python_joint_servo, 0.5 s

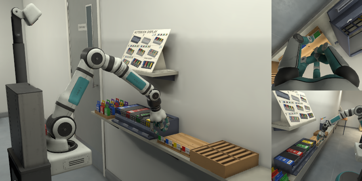R joints 2 23 104 12 35 -10, 661 7 84, 32 10 -94, 95 -2 32, 24, tips 0 -27 147, -14 4 118, 10 13 147, -10 13 146, 20 7 92. Torso joints 559. Base. Camera -347 -1274 637, 54 82 -19, 84 -55 -2
arm.servo_j([0.038, 0.403, 1.820, 0.205, 0.603, -0.181])
arm.gripper.move(0.024)
arm.move_thumb(0.000, -0.027, 0.147)
arm.move_index(-0.014, 0.004, 0.118)
arm.move_middle(0.010, 0.013, 0.147)
arm.move_ring(-0.010, 0.013, 0.146)
arm.move_little(0.020, 0.007, 0.092)
torso.move(0.559)
base.move(0.000, 0.000, 0.000)

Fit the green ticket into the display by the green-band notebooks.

arm.servo_j([0.037, 0.454, 1.845, 0.237, 0.523, -0.207])
arm.gripper.move(0.022)
arm.move_thumb(0.000, -0.025, 0.145)
arm.move_index(-0.017, 0.005, 0.113)
arm.move_little(0.020, 0.007, 0.094)
